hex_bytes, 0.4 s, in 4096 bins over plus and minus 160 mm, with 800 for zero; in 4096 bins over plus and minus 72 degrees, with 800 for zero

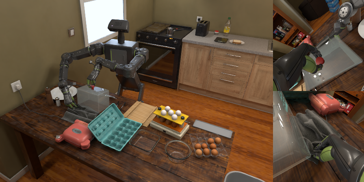R -538 1119 1577, 37 91 17, 14 12 -98, 3, tips 16 31 126, 24 50 126, 3 49 124, -11 43 56, -22 42 51. L -378 933 1625, 0 100 -3, 59 2 81, 25, tips 12 -26 124, 24 -65 125, 6 -67 125, -10 -43 56, -22 -42 51. Base. Camera 1910, 0 52 86, 100 -1 0

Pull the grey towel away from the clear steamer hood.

8D388A8408E980F716FFF800800800800800800800800800800800800800800800800800800800800800E7780E7FE801800800800800800800800800800800800800800800800
